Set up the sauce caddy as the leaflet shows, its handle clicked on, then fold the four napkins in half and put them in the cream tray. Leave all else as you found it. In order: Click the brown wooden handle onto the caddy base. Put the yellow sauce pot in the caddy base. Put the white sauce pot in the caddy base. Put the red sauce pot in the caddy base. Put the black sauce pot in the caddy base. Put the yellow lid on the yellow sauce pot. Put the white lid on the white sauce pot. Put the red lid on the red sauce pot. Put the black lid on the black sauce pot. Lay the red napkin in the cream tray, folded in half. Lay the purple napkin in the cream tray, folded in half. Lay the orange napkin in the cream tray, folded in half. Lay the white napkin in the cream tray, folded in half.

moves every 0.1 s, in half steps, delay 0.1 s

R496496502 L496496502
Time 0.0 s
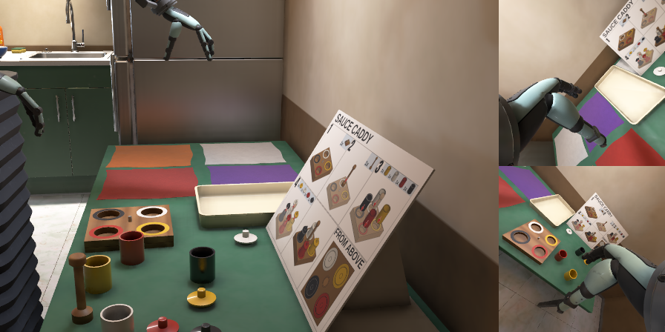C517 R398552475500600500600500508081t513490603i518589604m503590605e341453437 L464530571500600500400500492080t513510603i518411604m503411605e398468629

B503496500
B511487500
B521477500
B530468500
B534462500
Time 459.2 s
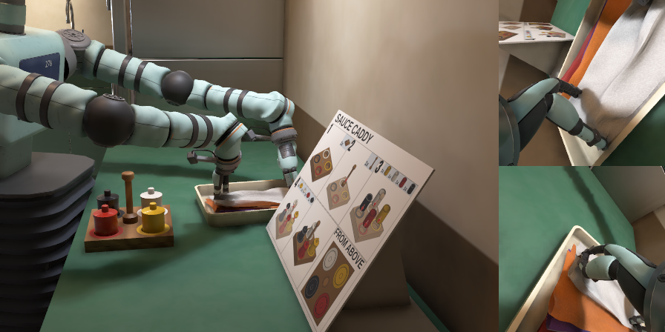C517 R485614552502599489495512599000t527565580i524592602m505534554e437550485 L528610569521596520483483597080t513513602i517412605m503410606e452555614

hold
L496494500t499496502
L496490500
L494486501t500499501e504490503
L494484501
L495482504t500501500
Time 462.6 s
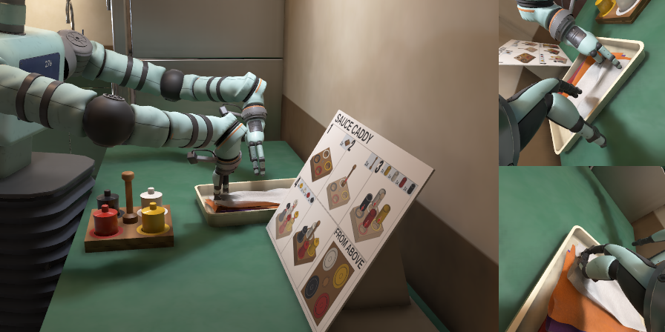C517 R485614552502599488495512599000t527565580i524592602m505534554e437550486 L505600583507600506485495599080t513511603i517412605m504410606e444559649

hold
L503496505
L508498512
L516498519497498499500
Ri500500501 L521500525
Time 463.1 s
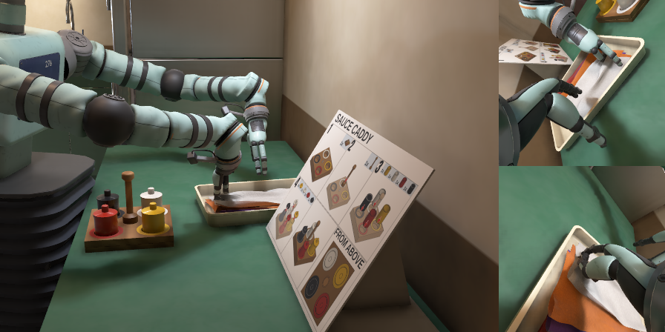C517 R485614552502599488495512599000t527565580i524593601m505534554e437550486 L508600586507600505484496599080t513511603i517412605m504410606e444559649

L529500533498498496500
L534500539498498496500
L538500542498498496500
Ri500499500 L539500545498496496500
L539500545498496496500
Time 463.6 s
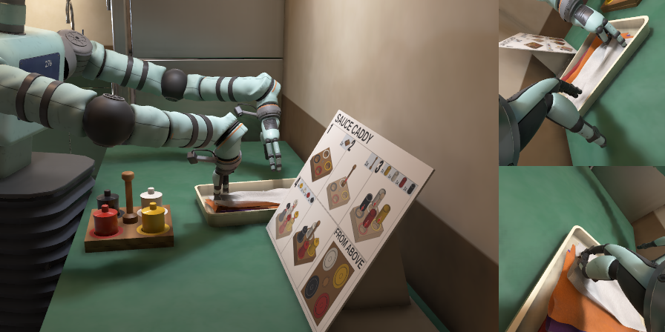C517 R485614552502599489495512599000t527565580i524593602m505534554e437550485 L518601597509600503482499598080t513511603i517412605m503410606e445558647

L538504542500498496500
L531514532500498496500
L523526520
L515532508
L510530502
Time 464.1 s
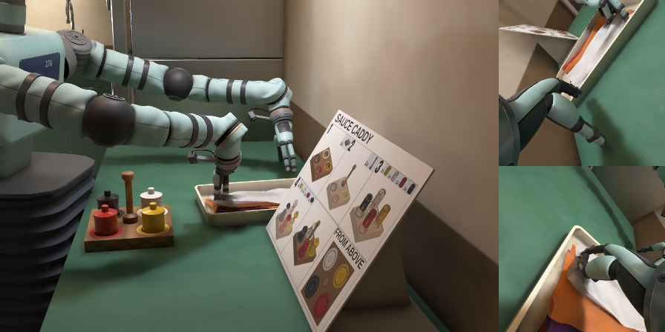C517 R485614552502599488495512599000t527565580i524593602m505534554e437550485 L527607604511599502481500598080t513511603i517412605m504410606e448556638

L504524500
L499514498
Ri500499500 L498504492
L498498487
L498496486
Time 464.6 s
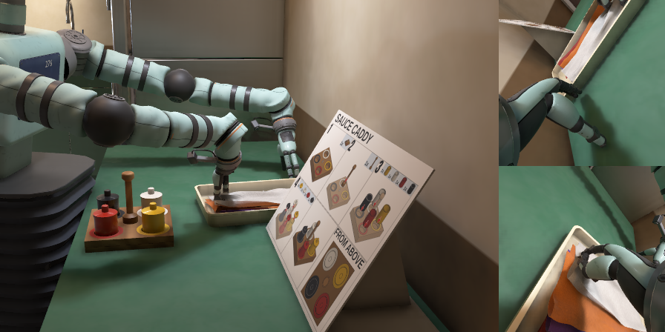C517 R485614552502599488495512599000t527565580i524592602m505534554e437550485 L529612603512599502481500598080t513511603i517412605m504410606e450556632

L497494484
L497494484
L495496485
L497496484
Ri500499501 L497496484m500498499
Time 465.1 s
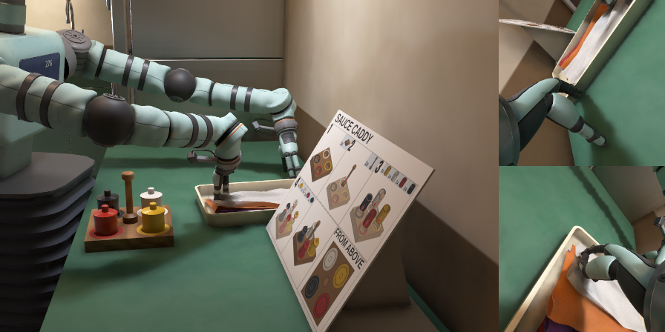C517 R485614553502599488495512599000t527565580i524592602m505534554e437550486 L529612600512599502481500598080t513511603i517412605m503412606e451555629

L495494485
L496494487m500497499
L496494487
L496494487m500495499
Ri500501500 L495496489m500495498
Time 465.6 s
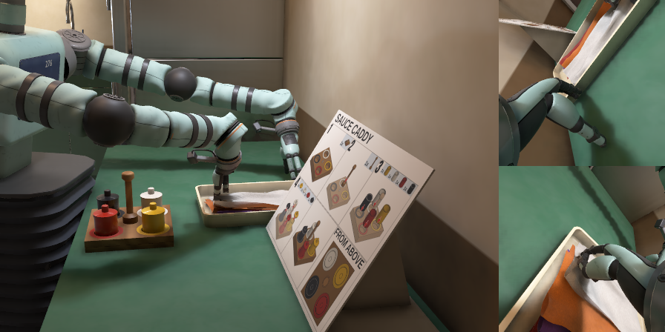C517 R485614552502599488495512599000t527565580i524591603m505534554e437550485 L530612597512599503481500598080t513511603i517412605m503413606e452554625

Ri500501499 L495496489m500495498
Ri500501499 L494494492m500495498
Ri500501499
Lm501496499
Ri500501500
Lm501497500
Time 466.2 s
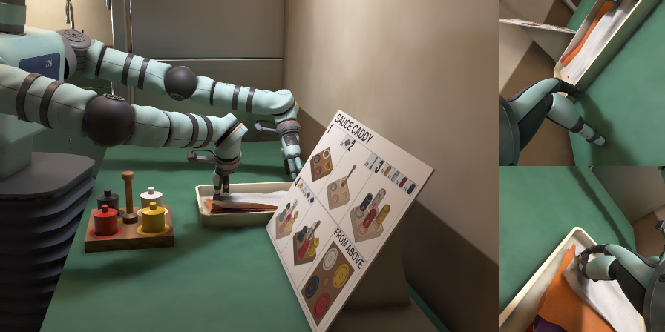C517 R485614552502599488495512599000t527565580i524592602m505534554e437550485 L530612595512599502481500598080t513510603i517412605m504409605e452553623

hold
L492494497
R497492499 L491488500
R496486497 L489480501m500498500
R496480497 L487472506m500501500
R496474497 L485466510
R500470496 L478462506m500503501
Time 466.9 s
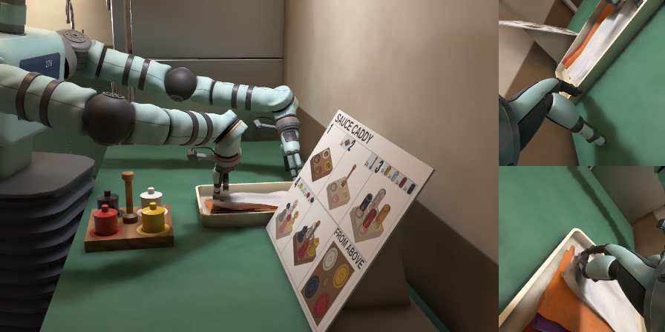C517 R485610552502599488495512599000t527565580i524592602m505534554e437547484 L529607596512599503481500598080t513510603i517412605m504409605e450555631

R503470492 L470462501499500503500e488500545
R503476488 L461472492
R504484485 L451484481500502504500
R507488483 L444490476501502506500
R508488480 L443492474501502506500
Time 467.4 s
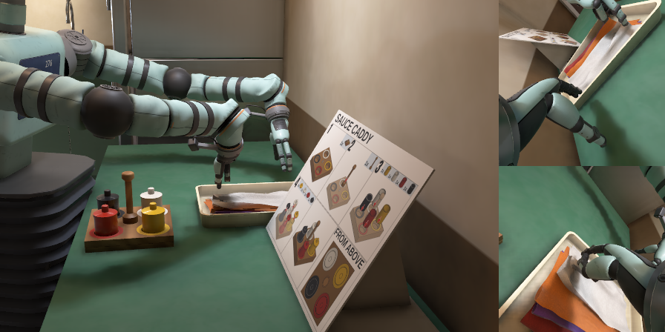C517 R486605549502599488495512599000t527565580i524592602m505534554e437545482 L519601594510599503481499598080t513510603i517412605m504410606e446557645

R508490480502500499500 L443492474499502507500
R507490483 L443492474500502509500
R507490483 L442494472502504508500
R507490481 L445494473501504506500
R507490481503500501500 L445494473501502506500
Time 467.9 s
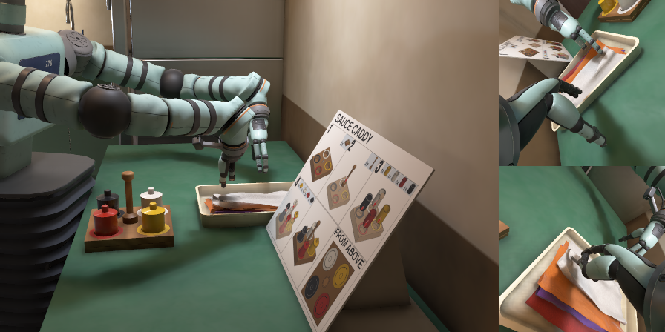C517 R489603544502599489495511599000t527565580i524592602m505534554e437544481 L504600587504600504484496599080t513510603i517412605m504410606e442559652

R507490483 L445494473501502506500
R507492486 L453502476501502506500
R506492488 L463512482
R501494493 L472520489499500503500
L480524492
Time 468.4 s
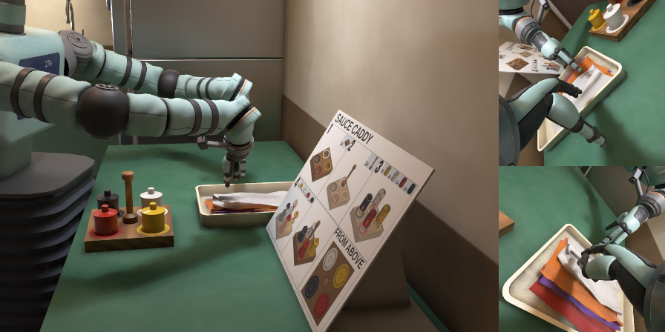C517 R492602541502600490495510599000t527565580i524592602m505534554e436544480 L491602581500600505485495599080t513510603i517412605m504410606e439561655

L487520495
L492514497
L495506498
hold
hold
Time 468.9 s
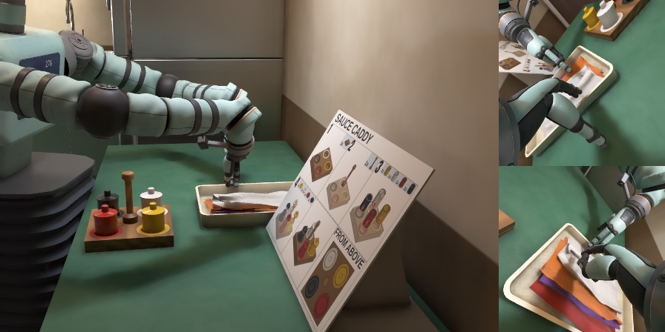C517 R492602541502600490495510599000t527565580i524592602m505534554e436544480 L489606581499600505485495599080t513510603i517412605m504410606e438563655

hold
R491504500 L495504494
R487512500 L492514488
R490516498 L494518492
R495520498 L496516497
R497522499 L497514499
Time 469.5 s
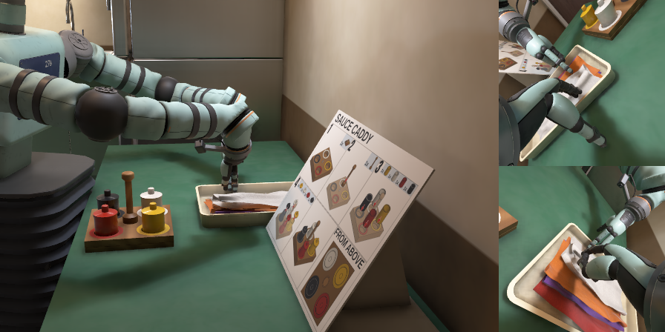C517 R490605541502600490495510599000t527565580i524592602m505534554e436547479 L488610579499600505485495599080t513510603i517412605m504410606e438565654

R497522499 L498512501
R497518499 L497508499
R497516499 L497506499
R497514499 L497504499
R498510501 L497502499
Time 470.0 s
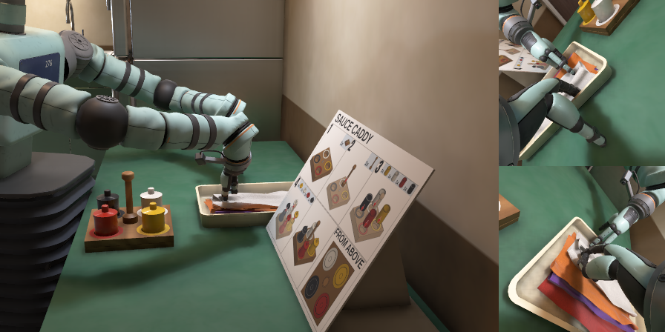C517 R490611541501600490495510599000t527565580i524592602m505534554e435550481 L488613579499600505485495599080t513510603i517412605m504410606e437567653

R498506501 Lm499500500
R497506499 L498502501
hold
hold
hold
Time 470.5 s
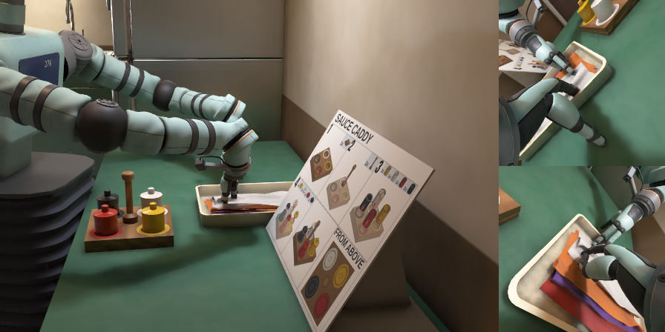C517 R490613541502600491495510599000t527565580i524593602m505534554e435551481 L488614579500600504485496599080t513510603i517412605m503410605e437567653

R498498496i500499500
hold
R498498492 Lm500500499
R500498487
R500498487i500498501e502494499
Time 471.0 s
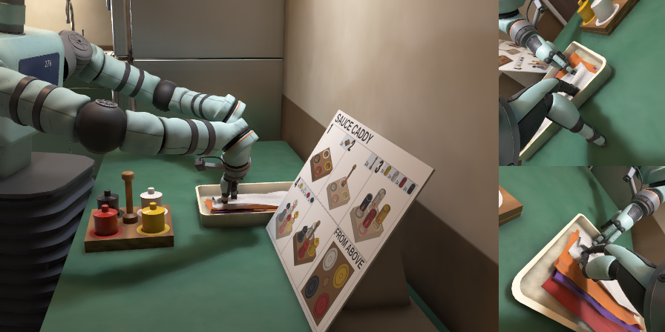C517 R490613539502600490495510599000t527565580i524593601m505534554e435551480 L488614579500600504485496599080t513510603i517412605m504410604e437567653

R500498487 Lm500501501
R499498485
R499498485
R500498487i500497501
R502498486
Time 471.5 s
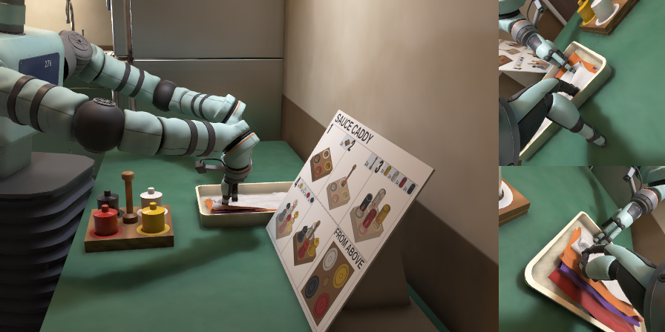C517 R491613535502600490495510599000t527565580i524593602m505534554e435550478 L488614579500600504485496599080t513510603i517412605m504410605e437567653

R500498487
R499498489
R499498494i499498501 Lm499501501
R498498496
hold
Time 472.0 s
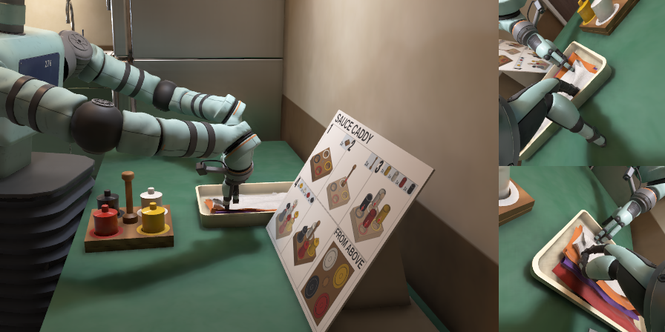C517 R491613533502600490495510599000t527565580i524592602m505534554e434551477 L488614579500600504485496599080t513510603i517412605m503410605e437567653

hold
Ri500498501
R497496499 L500498500
R497490499 L500494500m500501501
R499482498 L497488499
R497472499i500501500 L497480499
R496462500i500502499 L497472499
R496454500 L497464499m500499499
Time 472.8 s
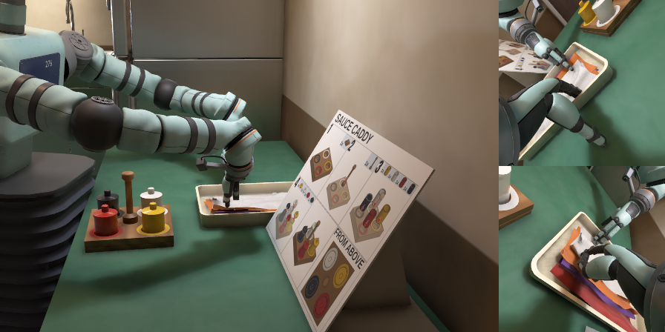C517 R491609533502600490495510599000t527565580i524591603m505534554e434547476 L488611579499600505485495599080t513510603i517412605m503411606e438565654

R497448499 L497458499
R497440499 L497454499
R496436495 L496452502
R492432488e500460487 L495452509
R487432482 L496454515
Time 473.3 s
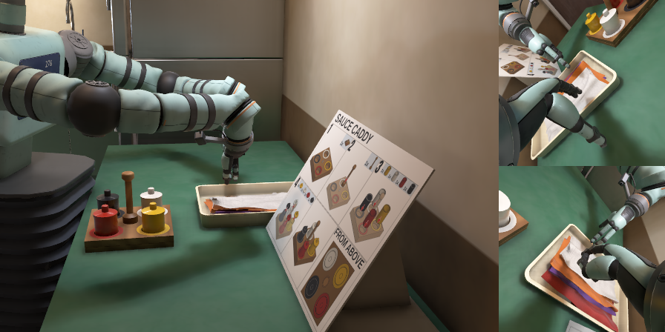C517 R491592532502599490495510599000t527565580i524592602m505534554e434538472 L488598580500600505485495599080t513510603i517412605m503410605e440559656

R482432476 L492460520
R479434470 L492464524
R479436466 L492466526
R479436466 L492466526
R479438466 L492468524
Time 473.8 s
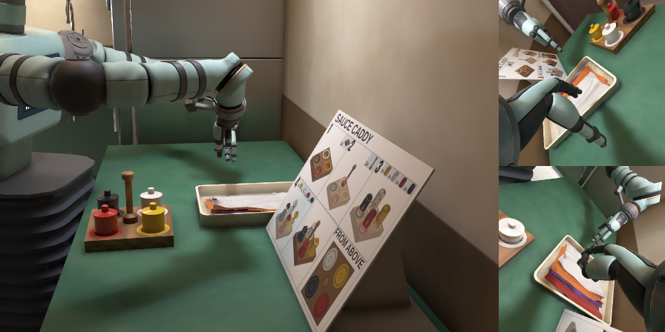C517 R486576525502599490495510599000t527565580i524592602m505534554e430528462 L487589586500600505485495599080t513510603i517412605m503410605e438553662

R479442461501504502500 L492470526
R478450455501508502500 L492472526500502500500
R478458449503510501500e469474464 L492474524498502501500
R478464444504514500500 L492478524498502501500
R478470440504518500500 L492482524498504501500
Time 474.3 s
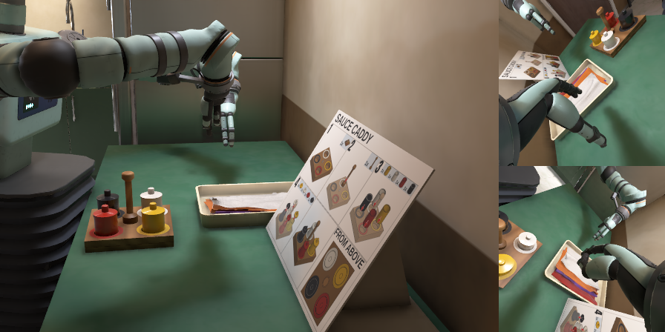C517 R481562513502600492502508600000t527565580i524592602m505534554e421521451 L485582593500600504486496599080t513510603i517412605m503410605e435548668

R478478435503520501500 L491484522498504501500
R479480433503520501500 L493486523
R478482431504522500500 L493486523497504499500
R477482433504522500500 L492484521
R477482438504520500500 L492486521498502501500
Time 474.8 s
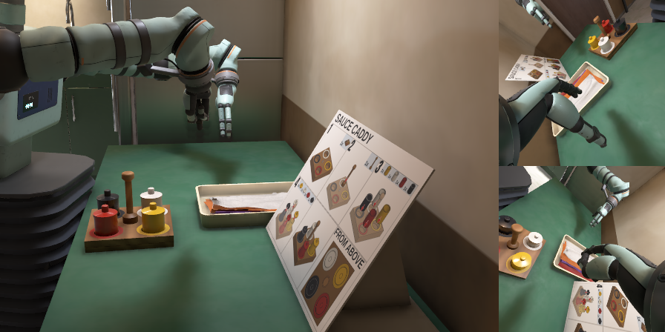C517 R474556493501600496524504597000t527565580i524592602m505534554e406518439 L483578600500600502489498599080t513510603i517412605m503410605e431546672

R480484443504518500500 L494488520498504501500
R483486450503516501500 L495488518
R486488458503514501500 L494490516499502498500
R488490466503512501500 L494492512
R490492474503508501500 L495494509
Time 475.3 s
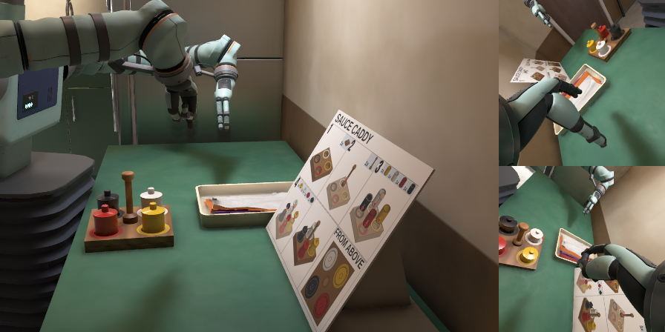C517 R470553480500600499538500592000t527565580i524592602m505534554e395517434 L482576604500600500492500600080t513510603i517412605m503410605e429545675

R491492482500506500500 L497494508500502500500
R495494489500504500500
hold
R497496499
hold
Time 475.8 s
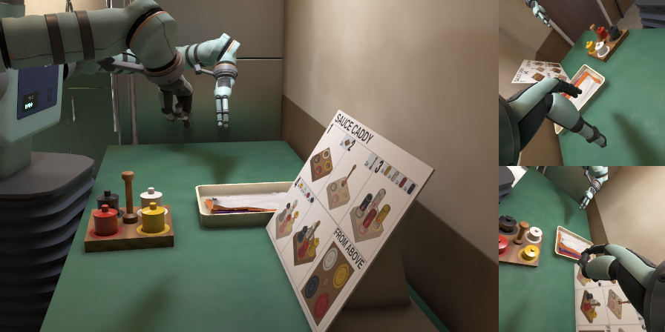C517 R469553477500600500541500591000t527565580i524592602m505534554e393516433 L482576605500600500493500600080t513510603i517412605m503410605e428544675

hold
L496496502
hold
R497498504
hold
hold
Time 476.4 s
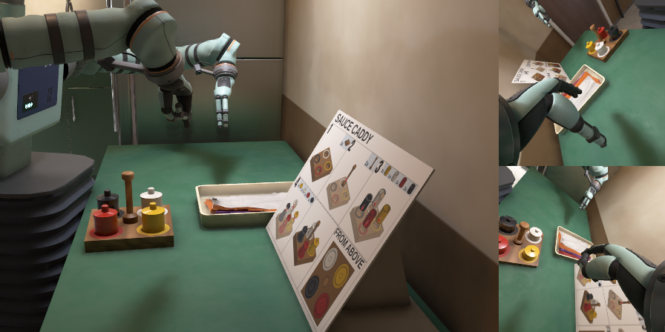C517 R469553477500600500541500591000t527565580i524592602m505534554e393516433 L482575606500600500493500600080t513510603i517412605m503410605e428544675

hold
Rt500499501
Rt499489512i499499501m500498508
Rt496468524i496498502m500506532
Rt492447526i495495503m499530548
Rt489437515i495497502m500550542
Rt489456504m501547523
Rt492474497m498532505
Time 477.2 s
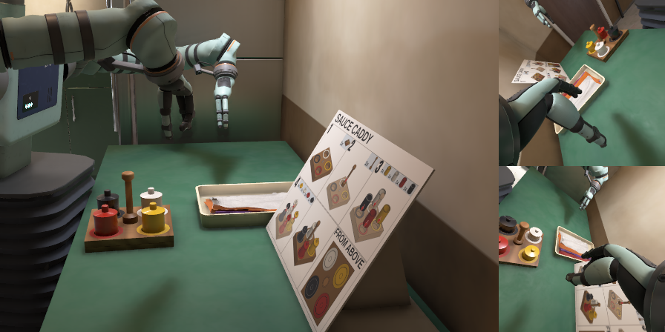C517 R469553477500600500541500591054t519511607i519589604m505566604e393516433 L482575606500600500493500600080t513510603i517412605m503410605e428544675

Rt495485496m499516499
Rm499508499
hold
hold
hold
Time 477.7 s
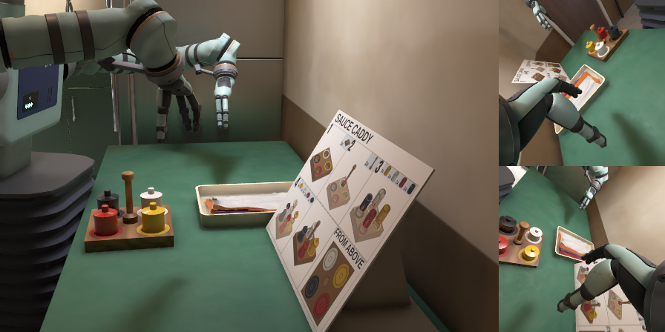C517 R469553477500600500541500591081t513489603i518587605m503589605e393516433 L482575606500600500493500600080t513510603i517412605m503410605e428544675

hold
hold
hold
hold
hold
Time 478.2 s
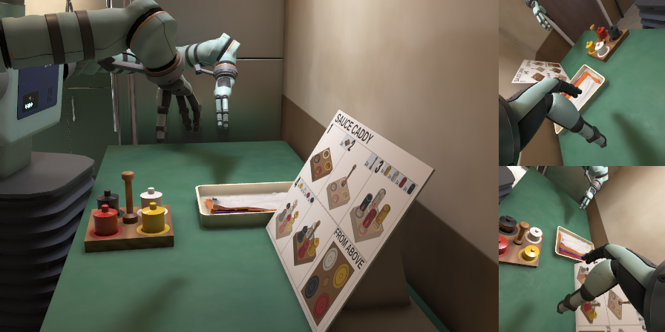C517 R469553477500600500541500591081t513489603i518587605m503589605e393516433 L482575606500600500493500600080t513510603i517412605m503410605e428544675

hold
hold
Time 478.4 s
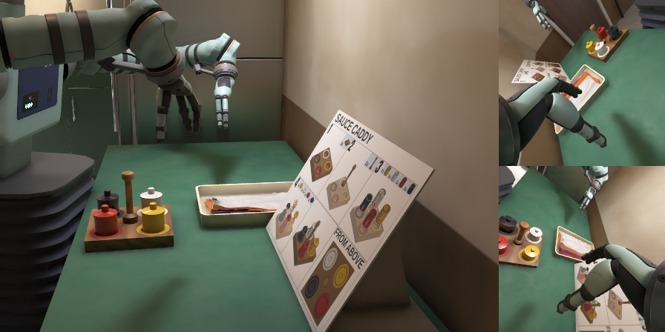C517 R469553477500600500541500591081t513489603i518587605m503589605e393516433 L482575606500600500493500600080t513510603i517412605m503410605e428544675

hold
hold
hold
hold
hold
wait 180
done
